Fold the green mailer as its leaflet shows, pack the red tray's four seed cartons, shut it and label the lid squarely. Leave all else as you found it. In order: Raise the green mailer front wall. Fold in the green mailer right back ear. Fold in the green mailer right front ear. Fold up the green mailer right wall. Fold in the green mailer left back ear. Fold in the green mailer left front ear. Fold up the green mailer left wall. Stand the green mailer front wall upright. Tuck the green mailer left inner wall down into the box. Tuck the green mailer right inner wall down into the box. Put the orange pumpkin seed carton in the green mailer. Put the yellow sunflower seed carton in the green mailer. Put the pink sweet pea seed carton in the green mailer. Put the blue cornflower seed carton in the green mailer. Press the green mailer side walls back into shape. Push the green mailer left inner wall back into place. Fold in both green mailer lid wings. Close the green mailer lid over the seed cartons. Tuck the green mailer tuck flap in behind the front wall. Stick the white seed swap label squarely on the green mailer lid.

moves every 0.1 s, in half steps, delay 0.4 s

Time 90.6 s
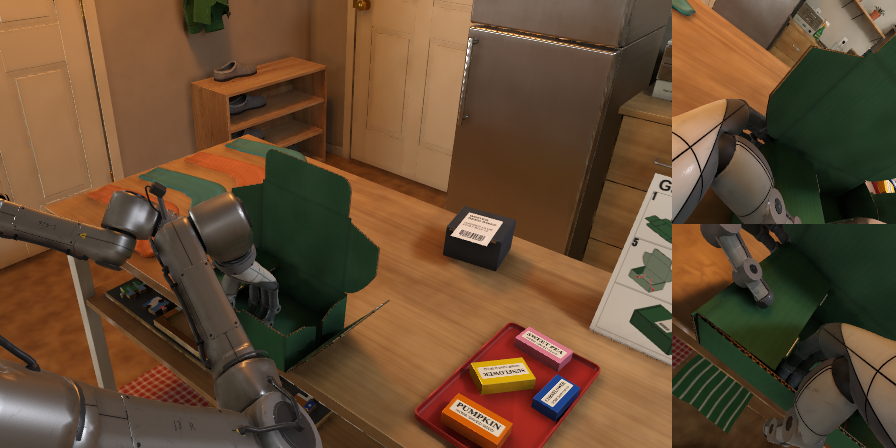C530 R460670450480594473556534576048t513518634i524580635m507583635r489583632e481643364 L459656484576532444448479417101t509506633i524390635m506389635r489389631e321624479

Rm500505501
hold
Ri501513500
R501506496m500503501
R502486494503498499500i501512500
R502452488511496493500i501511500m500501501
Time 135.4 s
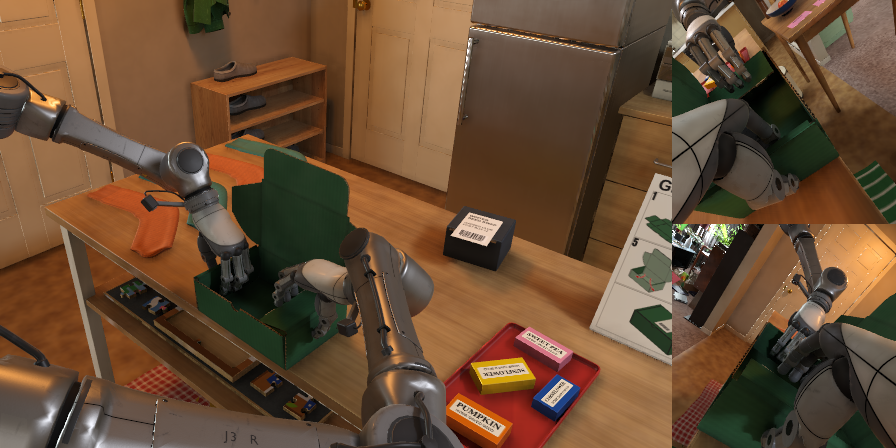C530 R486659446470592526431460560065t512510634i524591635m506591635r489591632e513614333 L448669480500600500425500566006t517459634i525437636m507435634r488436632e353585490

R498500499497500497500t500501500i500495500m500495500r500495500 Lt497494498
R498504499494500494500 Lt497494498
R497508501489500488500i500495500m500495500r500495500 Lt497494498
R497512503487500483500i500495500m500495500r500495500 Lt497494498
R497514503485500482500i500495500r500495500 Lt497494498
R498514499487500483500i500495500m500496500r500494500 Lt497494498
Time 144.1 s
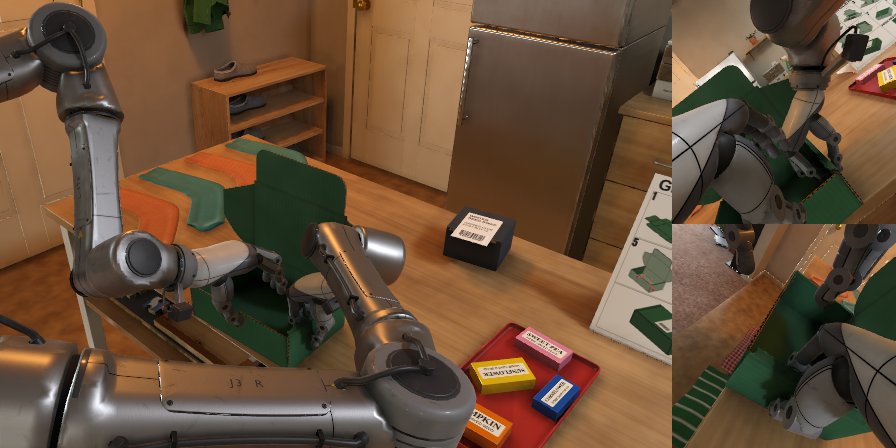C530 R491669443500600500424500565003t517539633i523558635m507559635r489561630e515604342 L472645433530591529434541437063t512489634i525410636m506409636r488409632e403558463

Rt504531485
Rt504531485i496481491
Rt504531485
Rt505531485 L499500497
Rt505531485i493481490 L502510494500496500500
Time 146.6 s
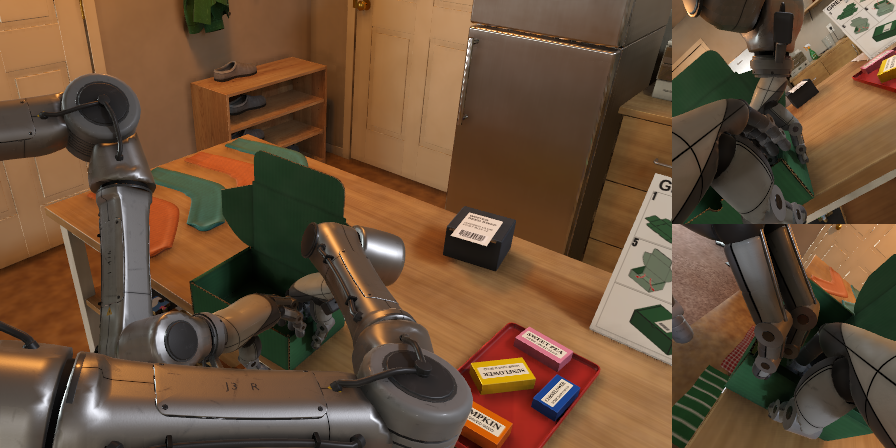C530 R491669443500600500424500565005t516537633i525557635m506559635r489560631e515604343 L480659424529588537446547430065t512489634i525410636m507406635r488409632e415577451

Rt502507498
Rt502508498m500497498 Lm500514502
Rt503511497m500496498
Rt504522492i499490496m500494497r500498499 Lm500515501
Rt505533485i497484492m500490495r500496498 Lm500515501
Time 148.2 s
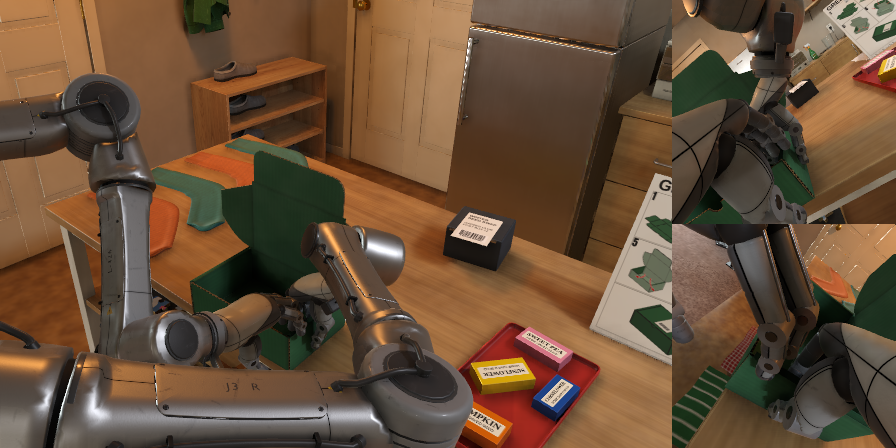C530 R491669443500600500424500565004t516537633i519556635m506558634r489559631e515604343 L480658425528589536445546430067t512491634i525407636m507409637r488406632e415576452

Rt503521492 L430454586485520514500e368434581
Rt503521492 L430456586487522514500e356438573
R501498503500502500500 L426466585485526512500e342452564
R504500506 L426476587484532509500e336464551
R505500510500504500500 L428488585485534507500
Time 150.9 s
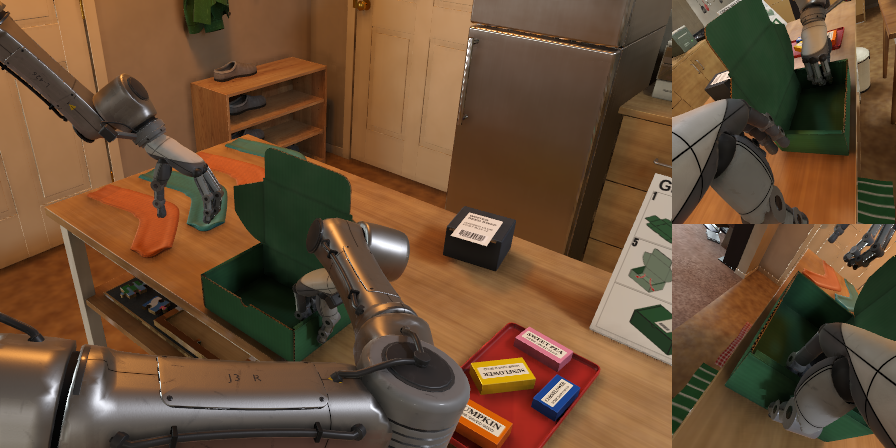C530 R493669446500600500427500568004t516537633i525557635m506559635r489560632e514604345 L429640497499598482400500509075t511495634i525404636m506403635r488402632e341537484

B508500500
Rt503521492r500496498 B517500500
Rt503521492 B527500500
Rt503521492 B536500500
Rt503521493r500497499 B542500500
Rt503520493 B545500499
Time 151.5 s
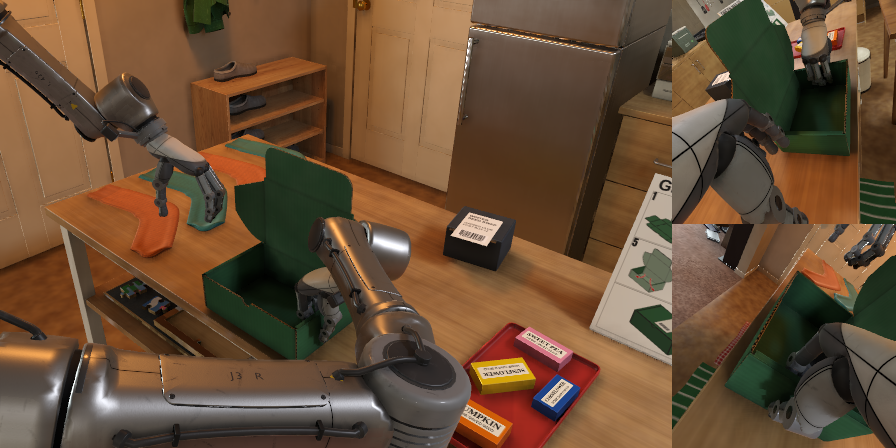C530 R495669447501600500427500568004t516537633i525557635m506559635r489560632e515604346 L430640498499598483400501509075t511495634i525404636m506403635r488402632e343537485

Rt503520493 B546500499
Rt503522492 B545500500
Rt503522492m500493497 B542500500
Rt503522492 B537500500
Rt503521492 B530500500
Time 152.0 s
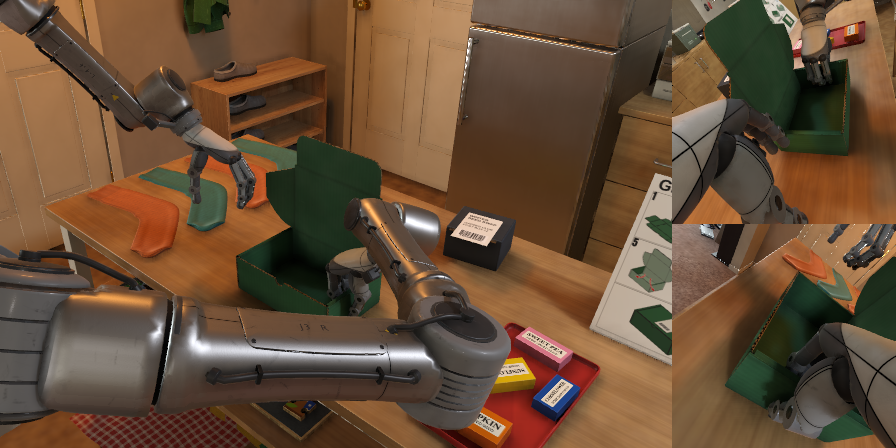C530 R508669463500600500427500568004t516537634i525557635m506558635r489559631e527604360 L445640514499598482400500509075t511495634i525404636m506403635r488402632e355537500

Rt503521492 B520500500
Rt503521492 B510500499
R498500493t503521492
Rt503522492
Rt503522492
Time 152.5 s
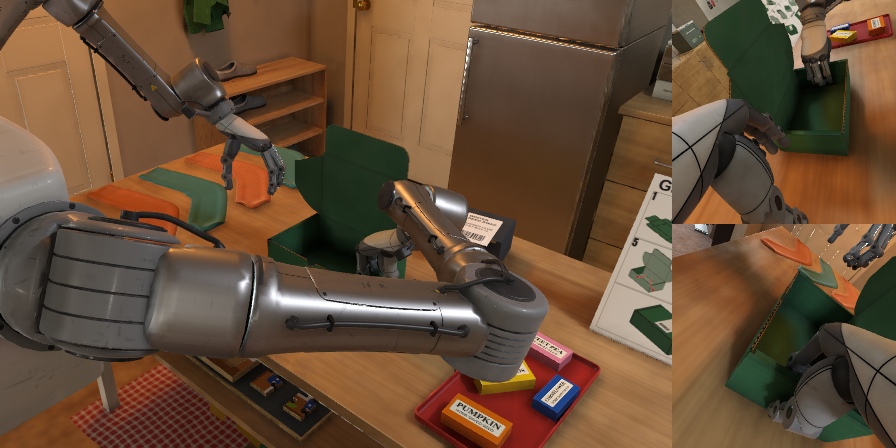C530 R521669478500600500427500568004t516537633i525557635m506558635r489559631e541604376 L457641529499598482400500509075t511495634i525404636m506403635r488402632e368537515

Rt503522492
Rt503521492
Rt503521492
Rt503521492
Rt503521492
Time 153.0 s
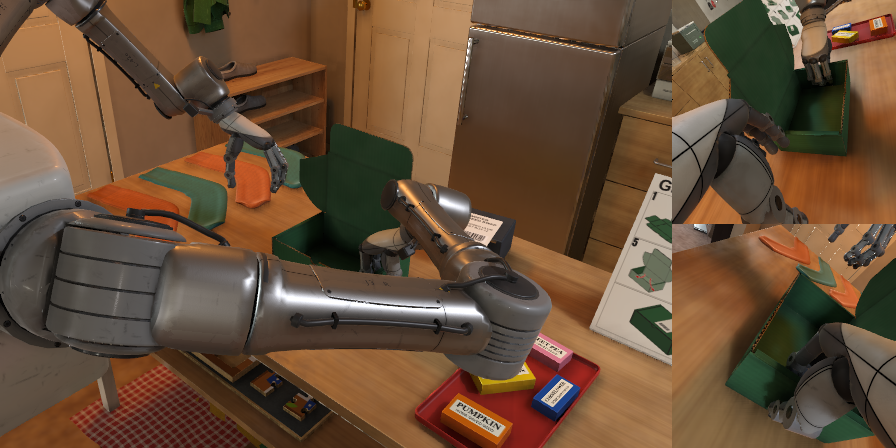C530 R522669478500600500427500568004t516537633i525557636m507558635r489559632e542604377 L458640529499598483400500509075t511495634i525404636m506403635r488402632e370537517

Rt503522492m499492496
Rt503521492
R499498497t502514495i499493497m500495497r500498499
Rt500503499i500498499m501499499r500499500
Rt500499500i500501500m501500500r500501500
Rm500501500
Ri500501500m500501500r500502500
Rt500499500i500501500m500502500
Rt500497500i500504500m500504500r500504500
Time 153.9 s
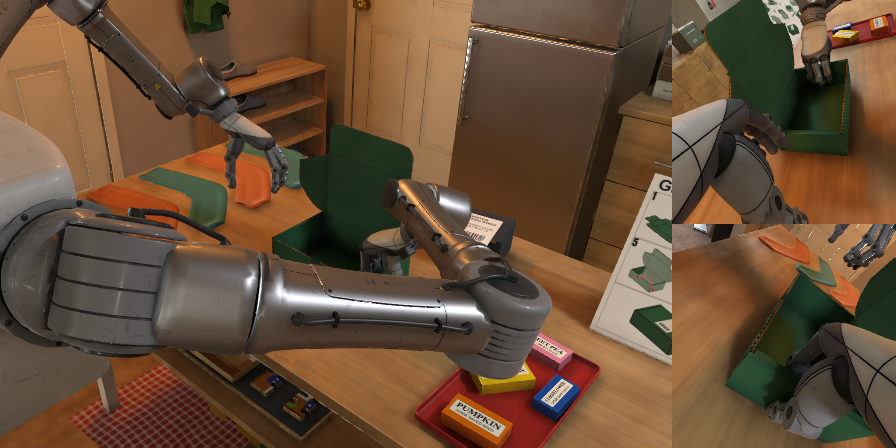C530 R522669479500600500427500568006t516536634i525558635m507559635r489559632e542604377 L458640529499598482400500509075t511495634i525404636m506403635r488402632e370537517

Rt499492500i500512500m500509500r500509500
Rt498490500i499516499m500512500r500512500
Rt498489500i500514499m500513500r500513500
Rt498490500i500511500m500512500r500511500
Rt498490500i500510500m500511500r500511500
Rt498489500i500510500m500511500r500511500
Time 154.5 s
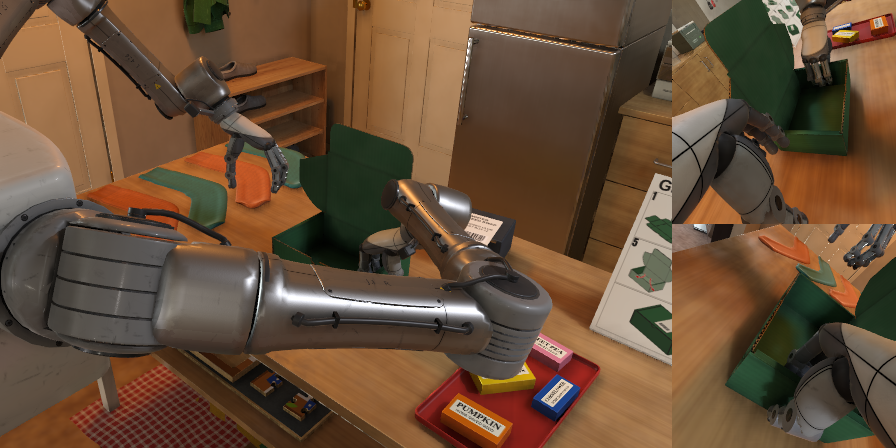C530 R522669479500600500427500569015t516532634i525563636m507564635r489565632e542604377 L458640529499598482400500509075t511495634i525404636m506403635r488402632e370537517

Rt499491500i500509500m500509500r500509500
Rt499496500
hold
Rt500502500
hold
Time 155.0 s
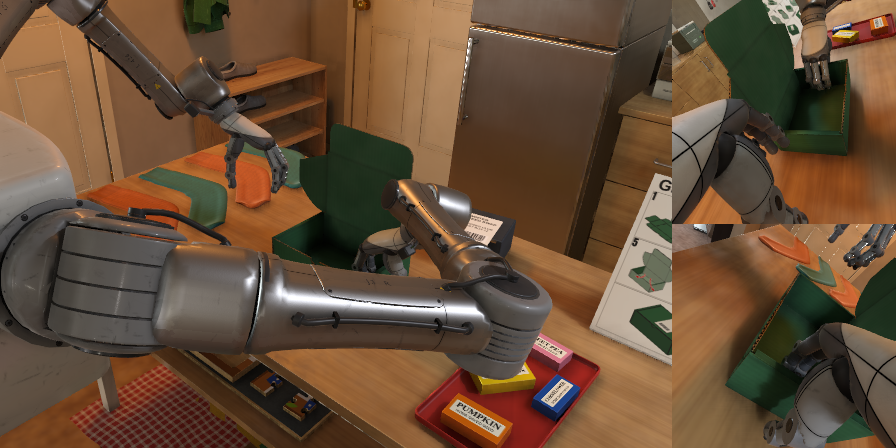C530 R522669479500600500427500568051t513516634i525584635m507583635r489584632e542604377 L458640529499598482400500509075t511495634i525404636m506403635r488402632e370537517

R499488497
R499456497
R501424498500502500500
R503410492500506500500
R507418481500512500500
R516444465500524500500
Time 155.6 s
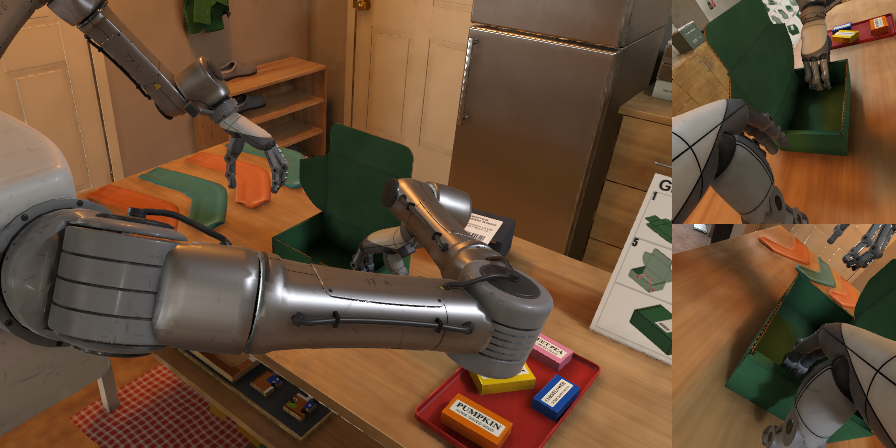C530 R522667478500600500427500569060t512513634i525589635m507589635r489589632e542604377 L458640529499598482400500509075t511495634i525404636m506403635r488402632e370537517

R523468457500532500500e515474444
R525484452499536502500e513480439
R525488452499536502500
R524490449500536500500
R522492448500536500500
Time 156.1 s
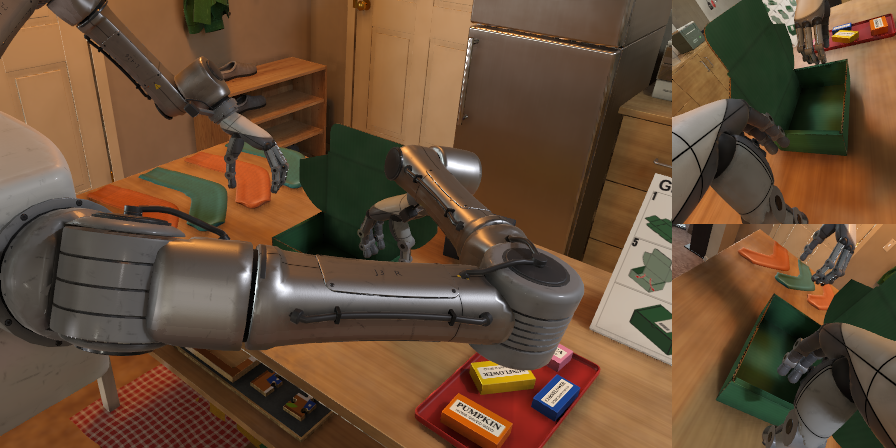C530 R524649475501600500434501575059t512513634i525589635m507589635r489589632e546594370 L458640529499598482400500509075t511495634i525404636m506403635r488402632e370537517

R521492446500536500500
R520494443500534500500
R520498437500534500500
R522500431500536500500
R519502426500536500500
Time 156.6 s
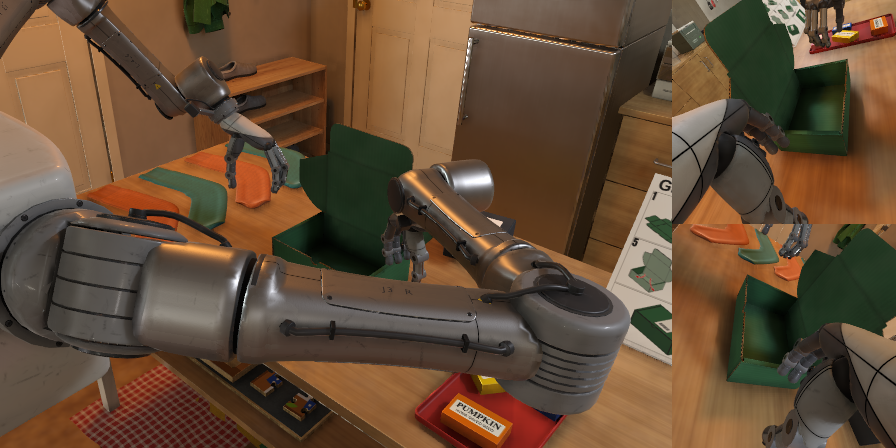C530 R531646461500600500466501594059t512513634i525589635m507589635r489589632e549589352 L458640529499598482400500509075t511495634i525404636m506403635r488402632e370537517

R517506421500536500500
R516508417500536500500
R516508417500536500500
R516508417500534500500
R516508417498534499500
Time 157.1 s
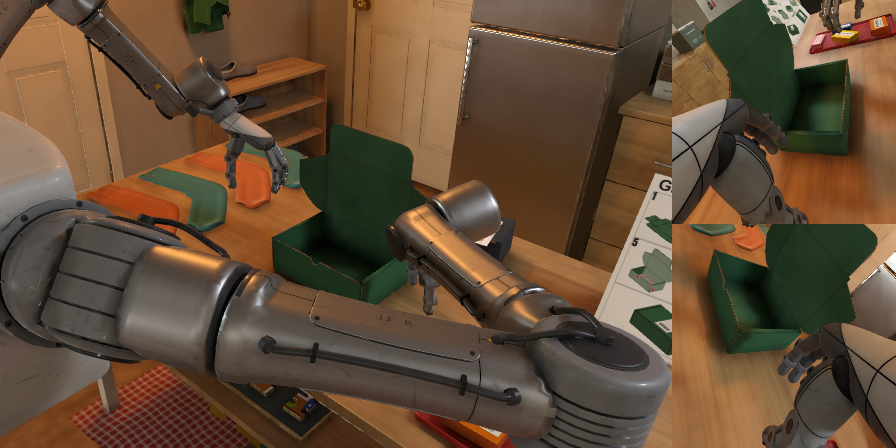C530 R537646443500600500498500600059t512513634i525589635m507589635r489589632e547587332 L458640529499598482400500509075t511495634i525404636m506403635r488402632e370537517

R519508415498536499500
R516508417499536502500
R516508417499536502500
R517508415498536499500
R516508417498536499500
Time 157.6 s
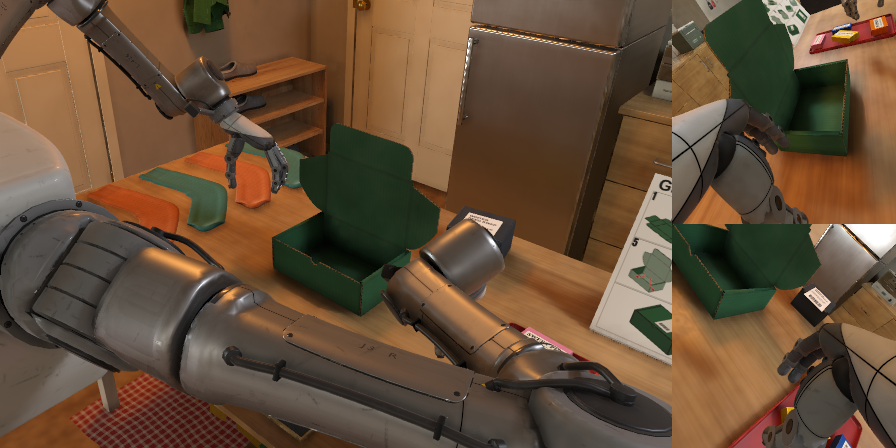C530 R542648421500600500531500595059t512513634i525589635m507589635r489589632e540581311 L458640529499598482400500509075t511495634i525404636m506403635r488402632e370537517

R515506427500532500500
R506504458500518500500
R501500485
hold
hold
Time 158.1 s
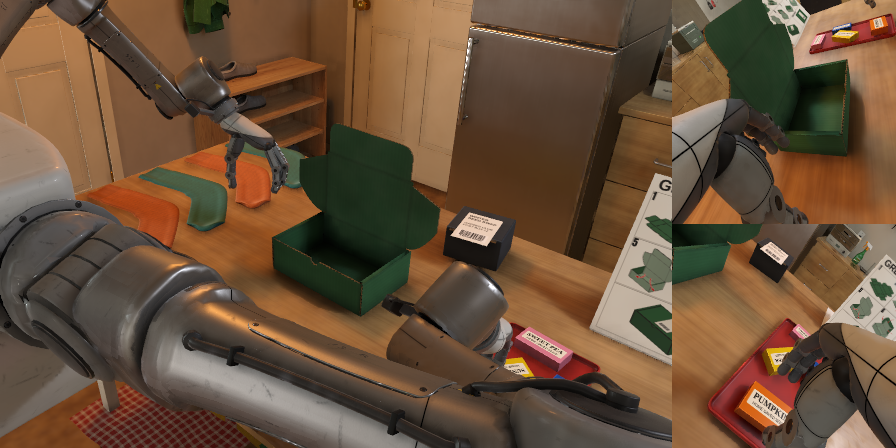C530 R547650400500600500560500580059t512513634i525589635m507589635r489589632e531568297 L458640529499598482400500509075t511495634i525404636m506403635r488402632e370537517

hold
hold
R496496499
hold
hold
R513530517
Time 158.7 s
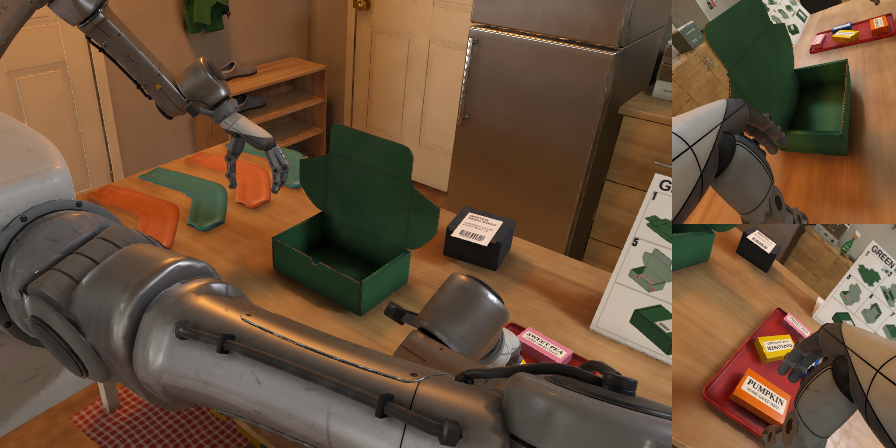C530 R548651396500600500564500577059t512513634i525589635m507589635r489589632e529564295 L458640529499598482400500509075t511495634i525404636m506403635r488402632e370537518

R529562533e529596527
R531574534
R522566522
R507556511
R497546501
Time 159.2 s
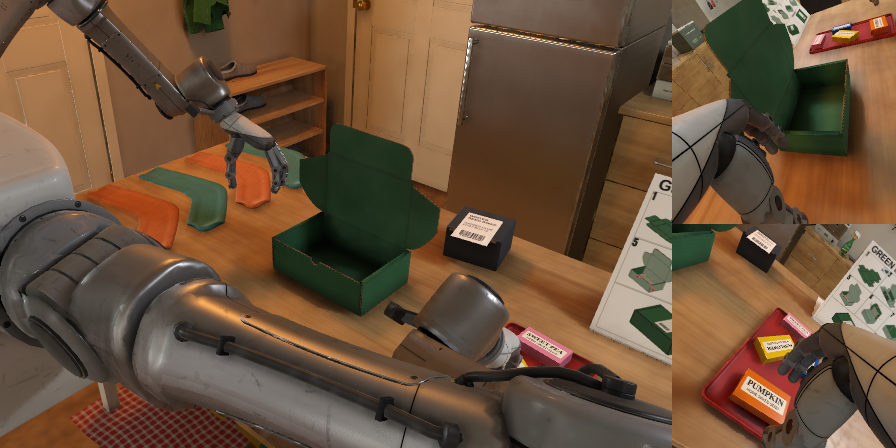C530 R548653397500600500564500577059t512513634i525589635m507589635r489589632e530568295 L458640529499598483400500509075t511495634i525404636m506403635r488402632e371537517

R496526499
hold
hold
hold
hold
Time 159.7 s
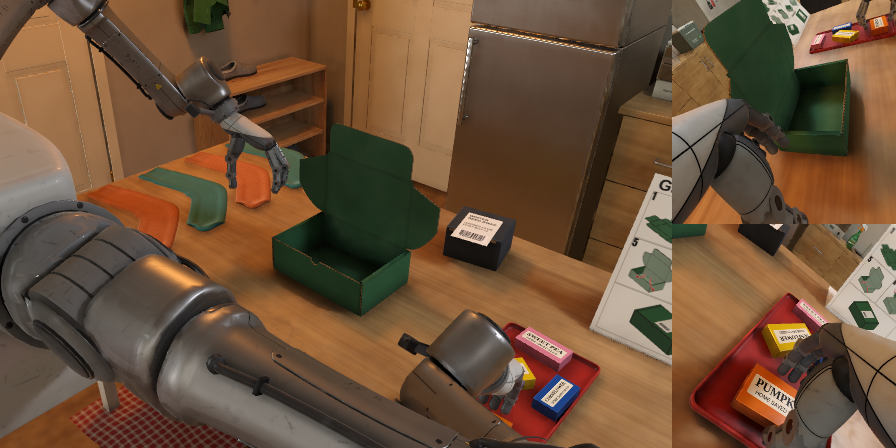C530 R553670403499600500564500577059t512513634i525589635m507589635r489589632e534587300 L458640529499598483400500509075t511495634i525404636m506403635r488402632e370537517

Rt500502500i500498500m500499500r500498500
Rt501505500i500495500m500495500r500495500
hold
Rt501505500i500495500m500495500r500495500
Rt501504500i500495500m500495500r500494500
Rr500494500
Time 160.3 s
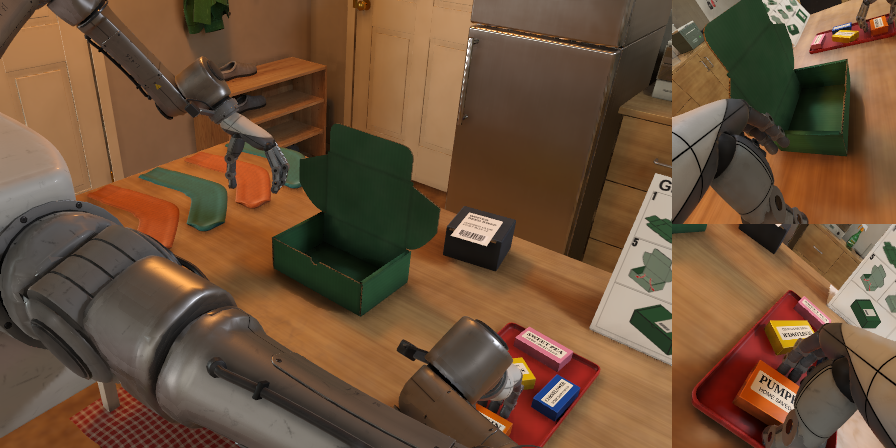C530 R553671403500600500564500577059t512513634i525589635m507589635r489589632e534588300 L458640529499598482400500509075t511495634i525404636m506403635r488402632e370537517

Rt500499500i500501500m500499500r500498500
Rt500506499i500498500r500499499
Rt501514498i500495499m500498499r500498499
Rt501518497i499491499m499496499r500497499
Rt501516498m499495499
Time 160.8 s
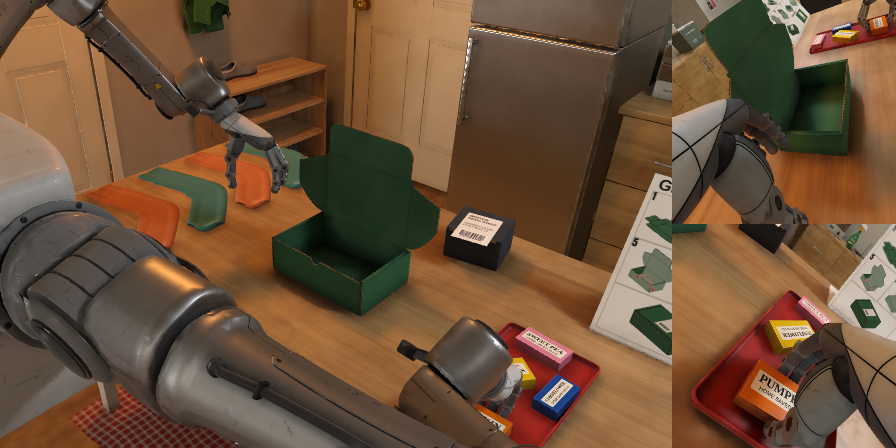C530 R553671403500600500564500577048t513518634i525581635m507581635r489580632e534588300 L458640529499598482400500509075t511495634i525404636m506403635r488402632e370537517

Rt501517497i499490498m500494499
Rt501517497
Rt501517497
R498492499t501517497
R498462499t501517497
R497428503t500517497
R492414518t500517497
R484418539500502500500t500517497
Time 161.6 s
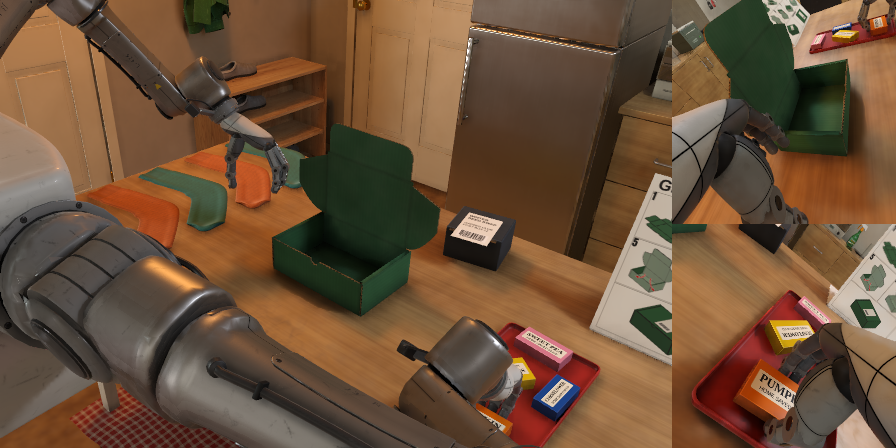C530 R553671403500600500564500577045t514520634i525581635m507581635r489581631e534588300 L458640529499598482400500509075t511495634i525404636m506403635r488402632e370537517

R475444567t500517497
R469470591t500517497
R467482603t500517497e539578596
R464486604498502499500t500517497e536570610
R462486603t500517497e530562616
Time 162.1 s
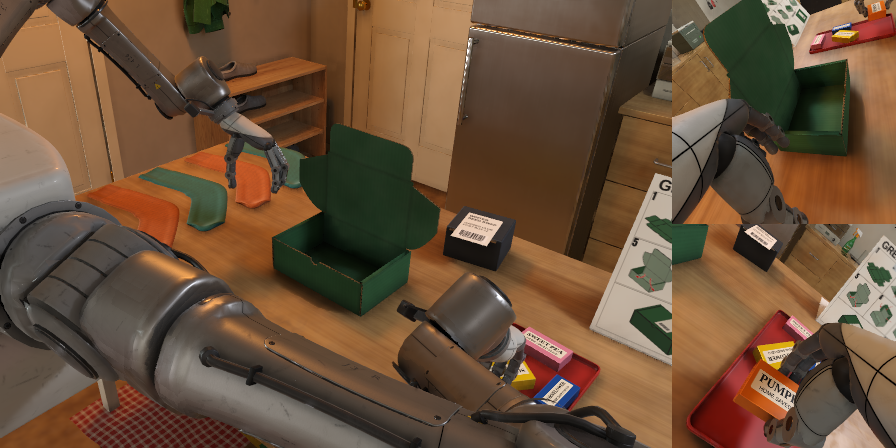C530 R552655407500600500564500577045t514520634i525581635m507581635r489581631e535579301 L458640529499598483400500509075t511495634i525404636m506403635r488402632e370537517

R460486603501502498500t500517497e521556617
R462486603t500517497e514548619
R460486603t500517497e507540621
R455492599t500517497e499536618
R448494596t500517497e492532616
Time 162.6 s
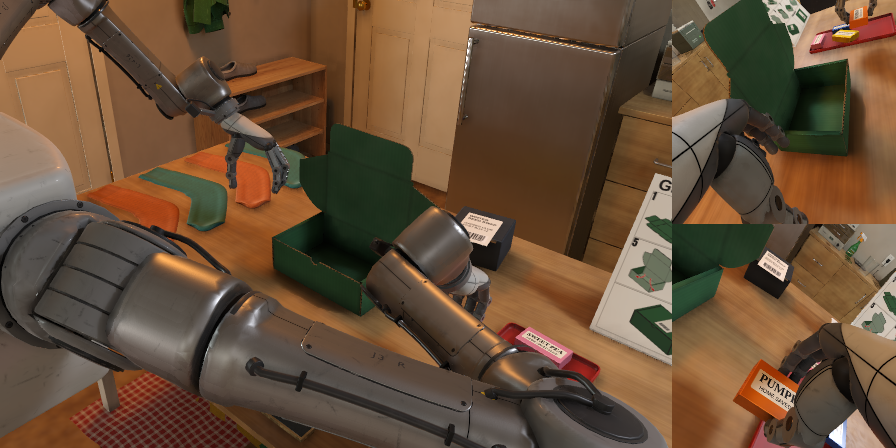C530 R544650433499600499565501576045t514520634i525581635m507581635r489581631e544595325 L458640529499598483400500509075t511495634i525404636m506403635r488402632e370537517

R441498592t500517497e484530615
R436498588t500517497e479524611
R432500587t500517497e473522609
R430502586t499517497i500491499e467518607
R428504581t499517497e460516603
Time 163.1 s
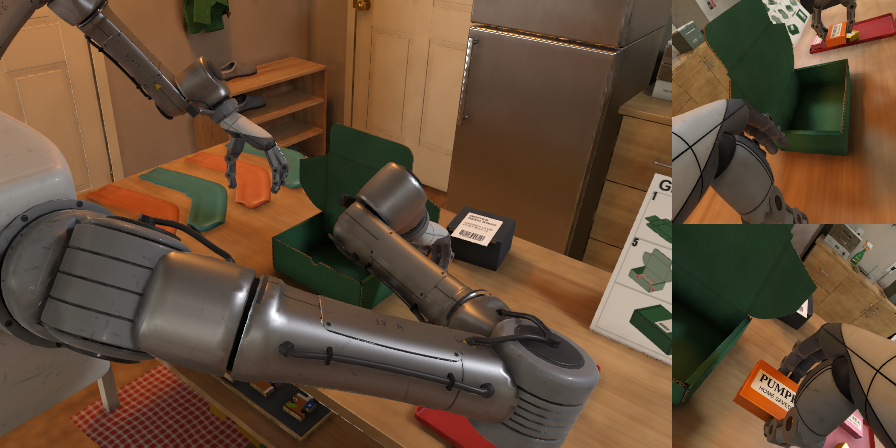C530 R533648460500600499566501575045t514520634i525581635m507581635r489581631e545606356 L458640529499598483400500509075t511495634i525404636m506403635r488402632e370537517

R423504577t499517497e456514597
R420504574t499517497e450512595
R420502572t499517497e447508592
R420502572t499517497e442506588
R426504568t499517497e443502580
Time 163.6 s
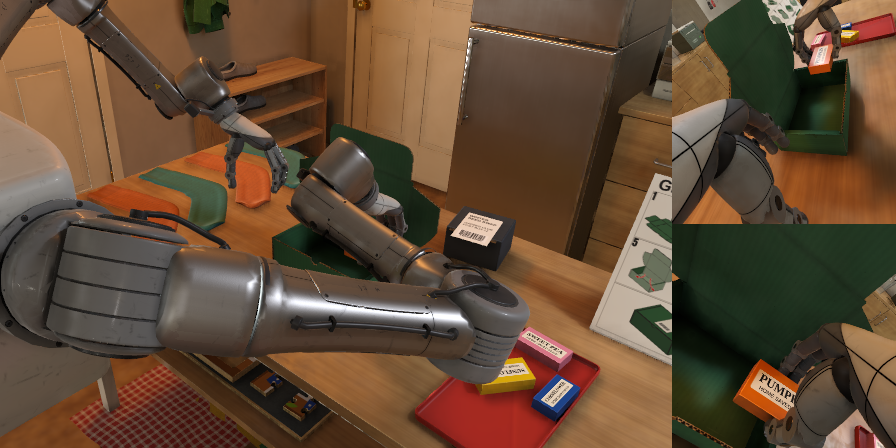C530 R516649483500600499566501575045t514520634i525581635m507581635r489581631e538611384 L458640529499598482400500509075t511495634i525404636m506403635r488402632e370537517

R451502543t499517497
Rt499517497
Rt499517497
Rt499517497
Rt499517497
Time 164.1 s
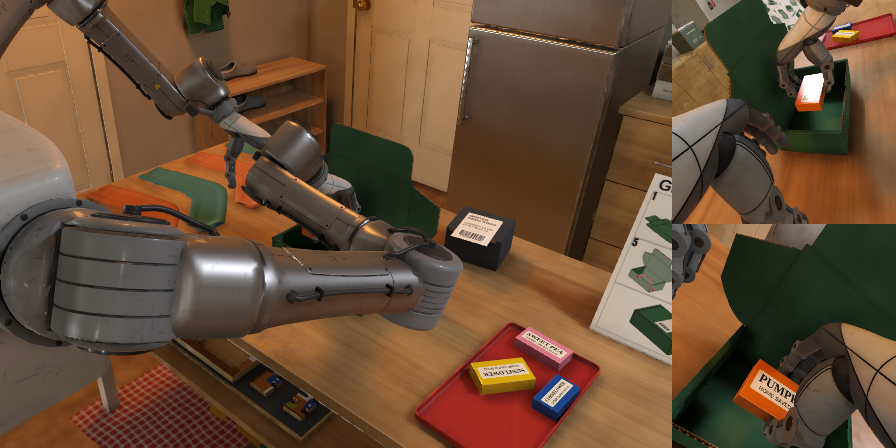C530 R495650503500600499566501575045t514520634i525581635m507581635r489581631e524612408 L458640529499598482400500509075t511495634i525404636m506403635r488402632e370537517

Rt499517497
R500498500t499517497
R503498499t499517497
Rt499517497
Rt499517497
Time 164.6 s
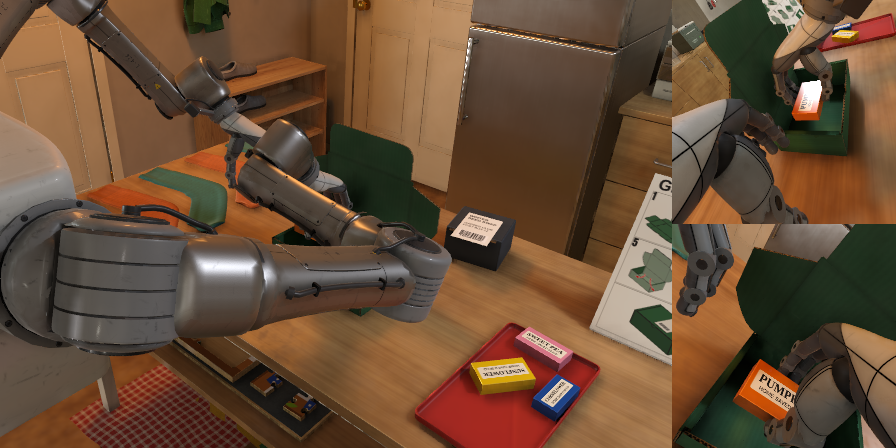C530 R493651505500600500566500575045t514520634i525581635m507581635r489581631e522612410 L458640529499598482400500509075t511495634i525404636m506403635r488402632e370537517

Rt499517497
Rt499517497
R500516500t499517497
R501550504500502500500t499517497i499491498
R502574507t499517497
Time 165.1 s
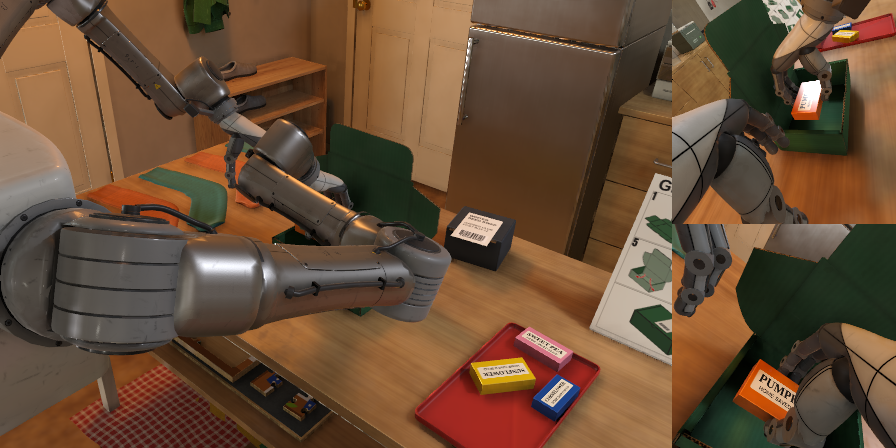C530 R493651505500600500566500575045t514520634i525581635m507581635r489581631e522612410 L458640529499598482400500509075t511495634i525404636m506403635r488402632e370537517

R504582508t499517497e482534496
R506568506t499517497
R504548501t499517497
R499526497t499517497
R499508496t499517497
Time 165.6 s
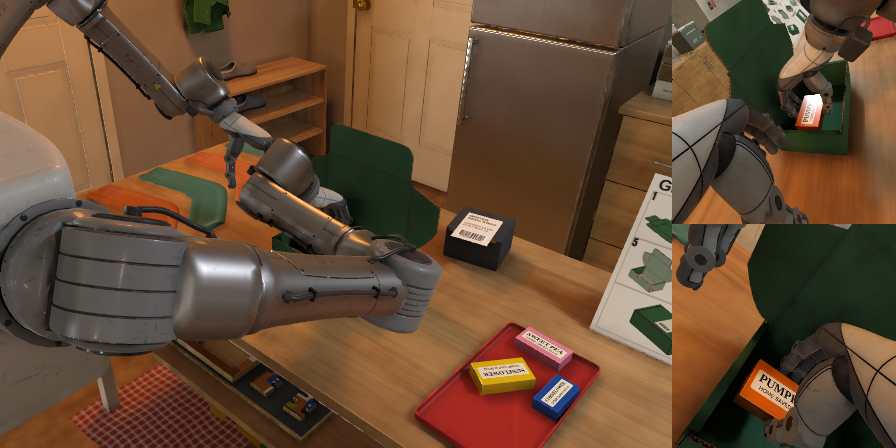C530 R493662507500600499566501575045t514520634i525580635m507581635r489581631e520617409 L458640529499598482400500509075t511495634i525404636m506403635r488402632e370537517

Rt499517497
Rt499517497
Rt499517497
Rt498517497
Rt498517497
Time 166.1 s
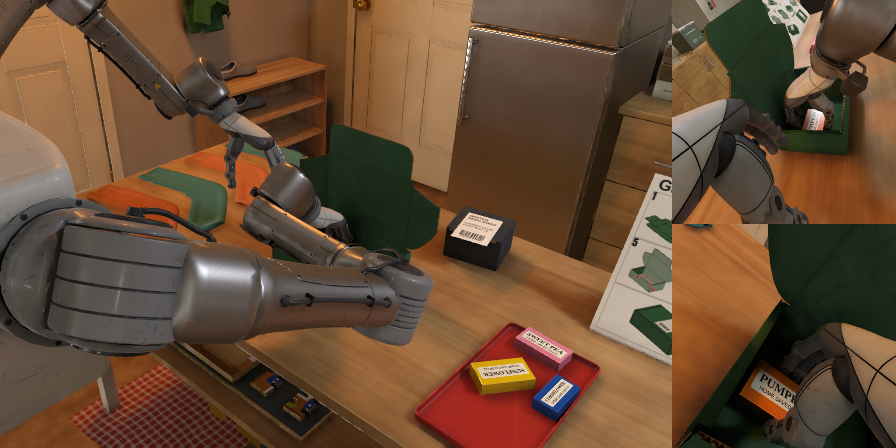C530 R494671508500600499566500575045t514520634i525580635m507581635r489581631e517622409 L458640529499598482400500509075t511495634i525404636m506403635r488402632e370537517

Rt498517497
R501500496t498517497
Rt498517497
Rt498517497
Rt498517497
Rt499513498i499493499m500496499r500498500
Rt499504500i500498500m500499500r500499500
Rt500499500i500501500m500501500r500501500
hold
Ri500501500m500501500r500501500
Rt500499500i500501500m500501500r500501500
Rt500498500i500503500m500503500r500503500
Rt499493500i500507500m500506500r500508500
Rt499494500m500506500
Rt499497500
hold
Rm499501500
R499492497
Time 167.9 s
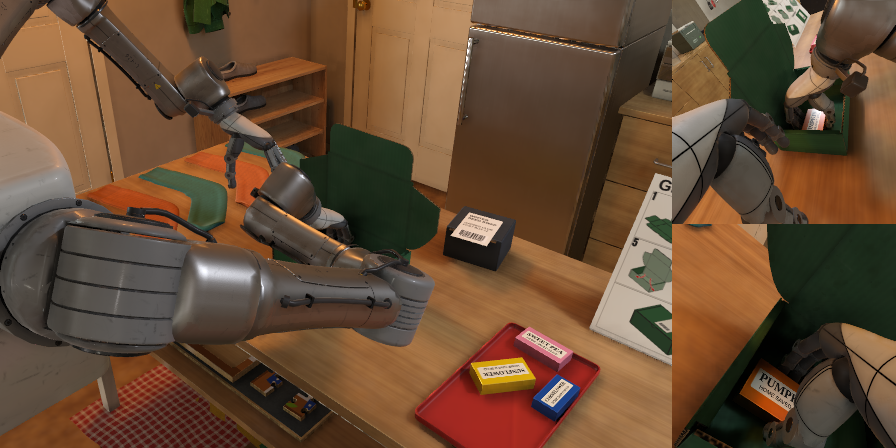C530 R494671508500600499566500575052t513516634i525584635m507584635r489584631e518622408 L458640529499598482400500509075t511495634i525404636m506403635r488402632e370537517

R498460495
R496424492
R491404482e520456509
R490402469e525456502
R517426451500496500500e539468473
R550454435500492500500e552480442
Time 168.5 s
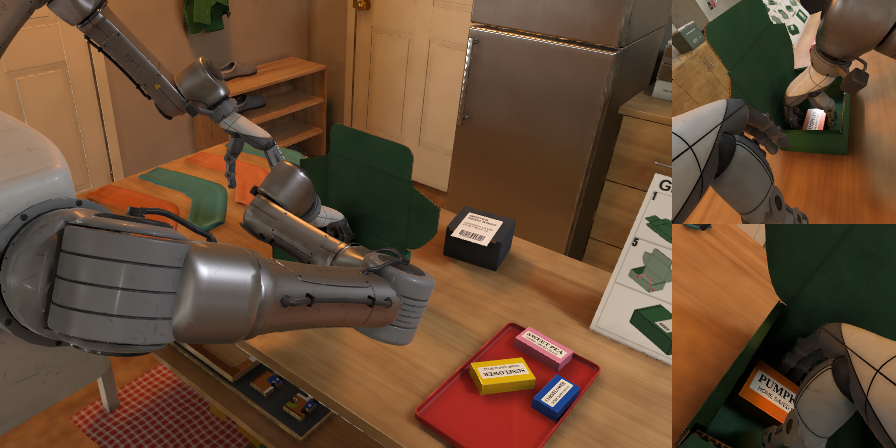C530 R494669507500600499567500575061t512512634i525589635m506590635r489590631e518621408 L458640529499598482400500509075t511495634i525404636m506403635r488402632e370537517

R575480424497492501500e560486417
R584492421497490501500e557488408
R584496423500488500500e554488400
R582496422500488500500e549484396
R576496416498482499500
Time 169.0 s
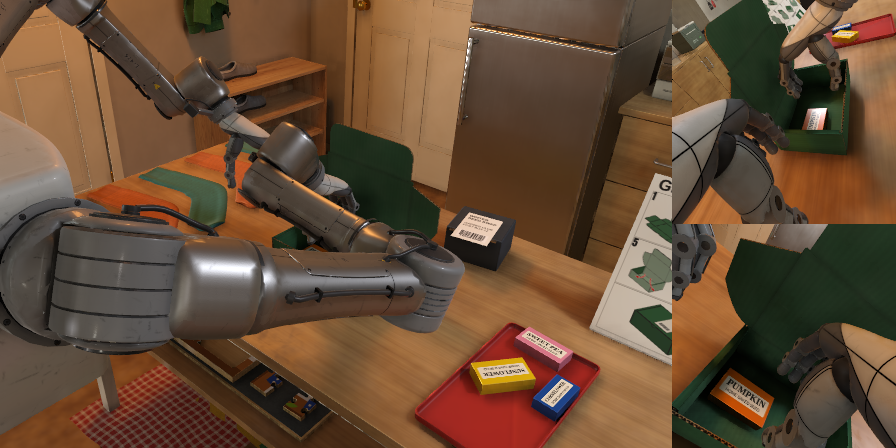C530 R497649498501600501564499576061t512512634i525589635m506590635r489590631e527612403 L458640529499598482400501509075t511495634i525404636m506403635r488402632e370537517

R571494410497474501500
R568494407499468502500
R566492406500466500500
R567494409500466500500e516446379
R569498412499466502500e509438389
